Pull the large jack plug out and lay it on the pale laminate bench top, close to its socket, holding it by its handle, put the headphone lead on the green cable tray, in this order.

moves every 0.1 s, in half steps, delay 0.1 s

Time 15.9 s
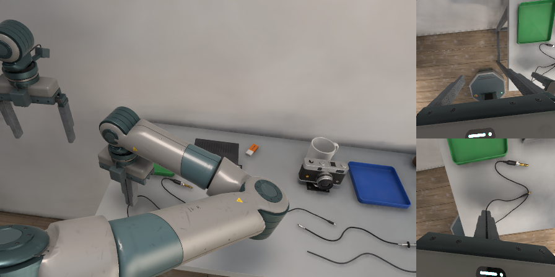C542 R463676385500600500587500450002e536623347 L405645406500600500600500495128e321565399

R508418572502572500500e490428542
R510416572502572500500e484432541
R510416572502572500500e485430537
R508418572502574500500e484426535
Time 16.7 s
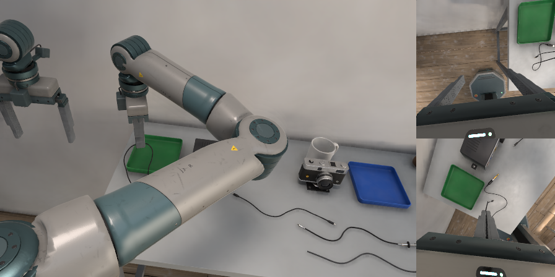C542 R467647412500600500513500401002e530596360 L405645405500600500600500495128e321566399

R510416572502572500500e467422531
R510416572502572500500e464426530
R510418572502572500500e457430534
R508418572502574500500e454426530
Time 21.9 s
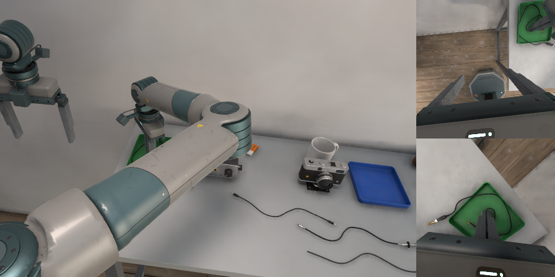C542 R468692436500600500447500585002e519602371 L405645405500600500600500495128e321566399

R518448506500508500500
R526428506500510498500
R535406509500514498500
R542394510500516500500
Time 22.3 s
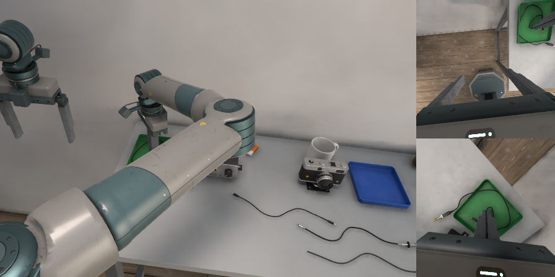C542 R472683438500600500452500588002e521597369 L405645405500600500600500495128e321566399

R544384511500516500500e511446487
R546384511500516500500e506442490
R545382513500516498500e500448494
R545384513498518499500e497452495
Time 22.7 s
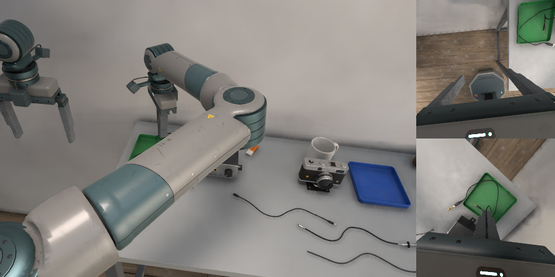C542 R479665440500600501460499592002e523589367 L405645405500600500600500495128e321565399

R545382513500518500500
R544382511500518500500
R546382511500518498500
R546382511500518498500
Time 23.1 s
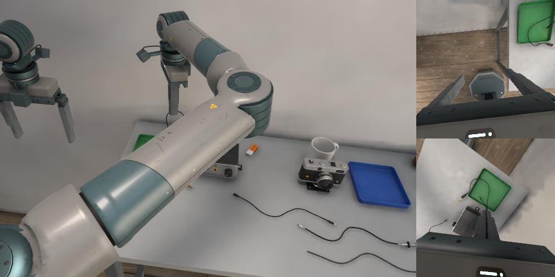C542 R487644443500600500470499595002e524580365 L405645406500600500600500495128e321566399

R544382511500516498500
R544382511500516500500
R542386512500516500500
R540394512500518498500
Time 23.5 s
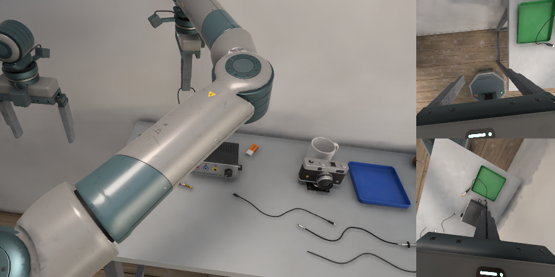C542 R497621446499600500482500598002e520569365 L405645405500600500600500495128e321566399

R530420511501518498500
R515454509501518498500
R496506507501520498500
R479550507500520498500
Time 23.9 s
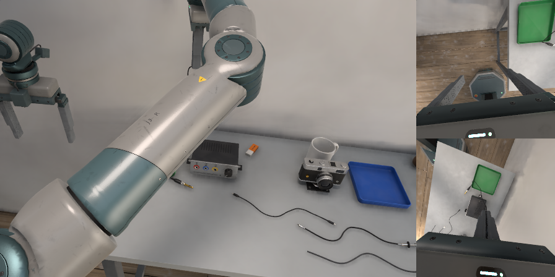C542 R502608448500600500493500600002e516565366 L405645405500600500600500495128e321566399

R464586505500520500500e505536511
R456604505500520500500e506542509
R451612502500520502500
R452614498500520502500
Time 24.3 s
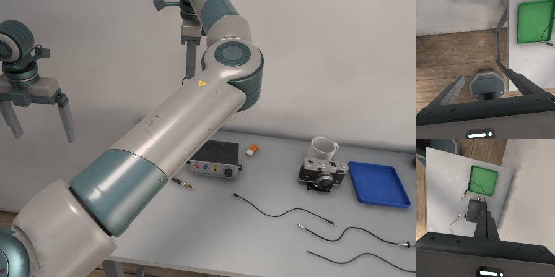C542 R496624449501600500506500600002e518571368 L405645406500600500600500495128e321566399

R456612491500520502500
R460612481500520500500
R463610470500518500500
R465610459500518500500
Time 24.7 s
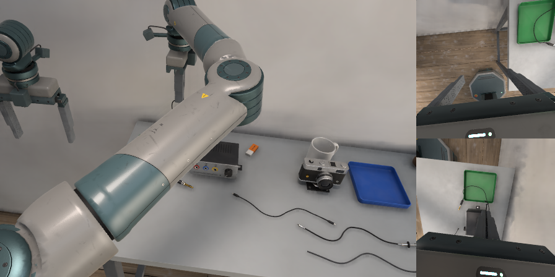C542 R489645448500600500519500598002e521581368 L405645406500600500600500495128e321566399

R462606456
R458604455
R446600460500496502500
R435596465500488500500e492540510
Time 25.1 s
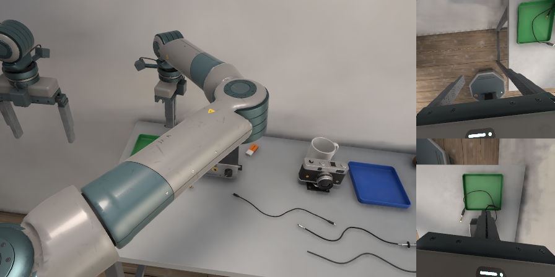C542 R482665440501600500525500597002e524589366 L405645405500600500600500495128e321566399

R426594469500482500500e481542521
R423590472500478500500e475540525
R427582473500478502500
R436572477500480502500
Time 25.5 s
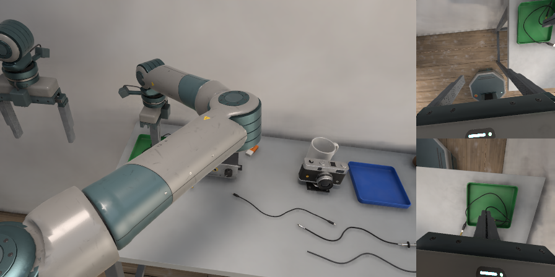C542 R469682435501600500514500599002e520596370 L405645406500600500600500495128e321565399

R454554481500484500500
R468534488500488500500
R482516492
hold
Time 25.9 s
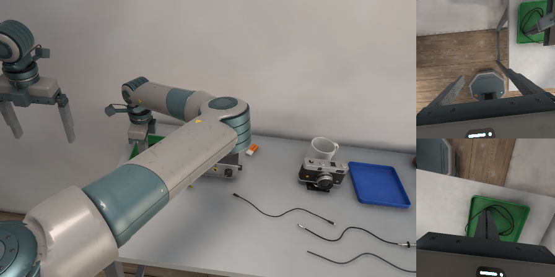C542 R462692432500600500504500600002e517600372 L405645405500600500600500495128e321565399

hold
hold
hold
hold
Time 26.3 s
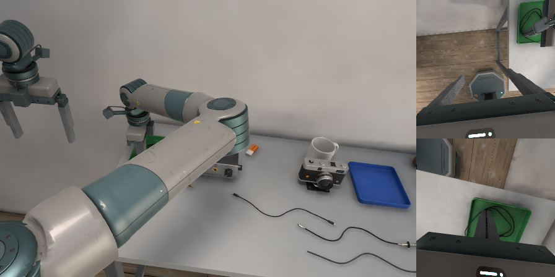C542 R461692432500600500504500600002e517600372 L405645405500600500600500495128e321565399

hold
hold
hold
hold
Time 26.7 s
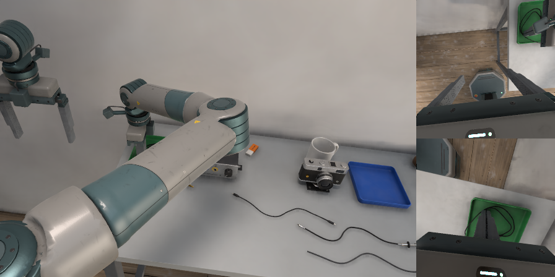C542 R461692432500600500504500600002e517600372 L405645405500600500600500495128e321565399

hold
hold
hold
hold
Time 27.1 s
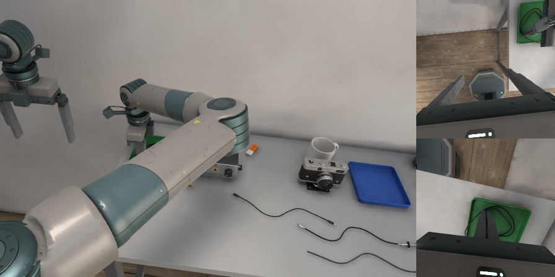C542 R461692432500600500504500600002e517600372 L405645405500600500600500495128e321565399

hold
hold
hold
R500498502500500500516
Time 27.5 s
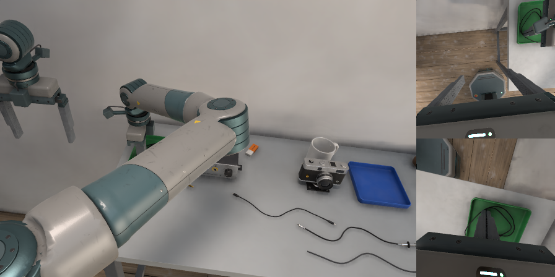C542 R461692432500600500504500600002e517600372 L405645405500600500600500495128e321565399

R503496505500500500517
R503490505
R500480502
R498462499
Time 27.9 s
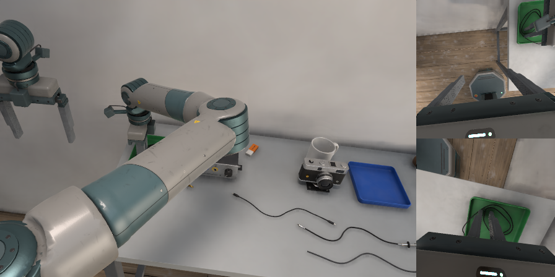C542 R462691433500600500504500600019e517600372 L405645406500600500600500495128e321565399

R497446497502500500513
R499426494
R497412488500500500521
R497394480e506446492
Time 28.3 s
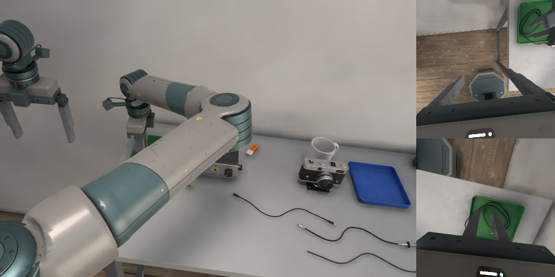C542 R462683433500600501504499600032e518596371 L405645405500600500600500495128e321565399

R497386472498500500519e509442487
R496386468e509442485
R496394468500500500507
R496416476
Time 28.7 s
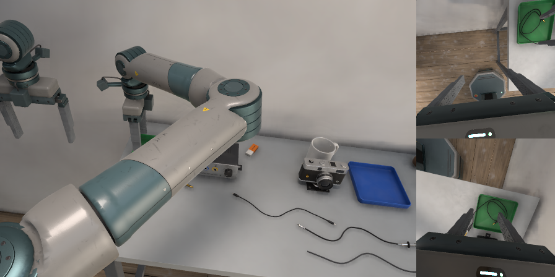C542 R462662428500600500504500600080e522584367 L405645405500600500600500495128e321566399

R497442482
R498470490498500499500
hold
hold
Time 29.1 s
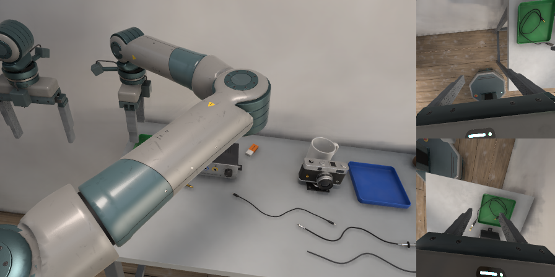C542 R461652426500600501504499600080e522580366 L405645405500600500600500495128e321566399

hold
hold
R497496497
hold
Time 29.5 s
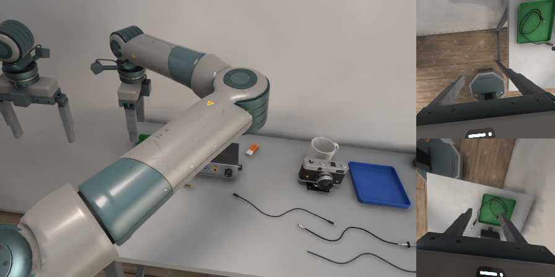C542 R461652426500600500504500600080e522580366 L405645405500600500600500495128e321566399

hold
R497498497
hold
hold
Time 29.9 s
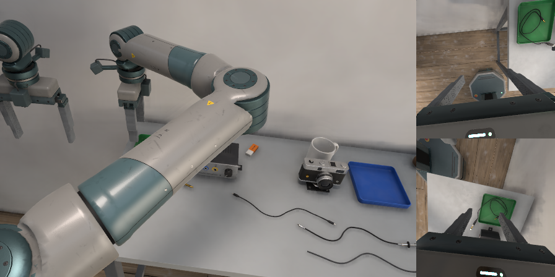C542 R461652426500600500504500600080e522580366 L405645405500600500600500495128e321566399

hold
hold
hold
hold
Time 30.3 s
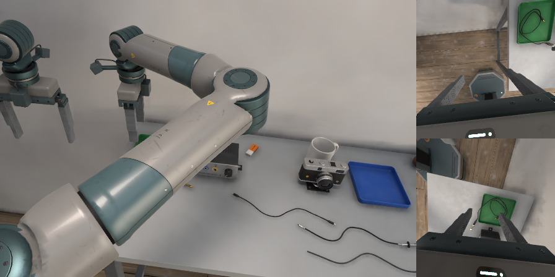C542 R461652426500600500504500600080e522580366 L405645405500600500600500495128e321566399

done
